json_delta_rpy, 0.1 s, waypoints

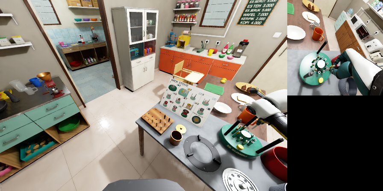R 380 -659 273, 0 0 -100, 13 -99 0, 0, tips 16 36 124, 16 57 126, 6 45 63, -10 43 56, -22 42 51. Base. Head -1 39. Camera 77 -9 727, 77 -1 -63, -2 -100 0

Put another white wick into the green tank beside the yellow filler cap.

{"arm": {"position": {"x": -0.4, "y": -1.4, "z": -92.3}, "rotation": {"roll": -0.2, "pitch": 0.0, "yaw": -6.9}, "thumb": {"thumb_x": 0.0, "thumb_y": 3.9, "thumb_z": -1.0}, "index": {"index_x": 1.2, "index_y": -5.4, "index_z": -1.3}, "middle": {"middle_x": 0.0, "middle_y": -1.0, "middle_z": 3.3}, "ring": {"ring_x": 0.0, "ring_y": -1.0, "ring_z": 2.0}, "little": {"little_x": 1.0, "little_y": -1.0, "little_z": 2.0}}, "base": {"forward": -0.4, "left": -0.6, "turn_left": 0.0}}
